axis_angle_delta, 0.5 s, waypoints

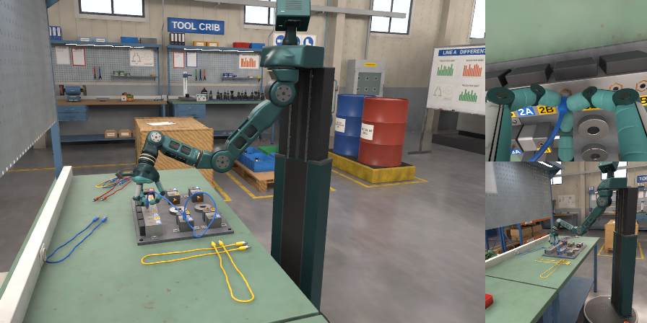R 505 -281 920, 1 4 -100, -94 -35 -2, 12, tips 0 -16 136, 9 5 133, -15 8 137. Base. Camera 1268 820 1414, -74 -63 -24, -65 76 2

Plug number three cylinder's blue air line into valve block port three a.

position: 0.0 0.0 0.0; rotation: -0.95 0.30 0.00 2.1; gripper: 1.0; thumb: 0.0 0.4 0.0; index: 0.2 0.1 0.4; middle: 0.3 -0.2 0.0
base: 0.0 0.0 0.0
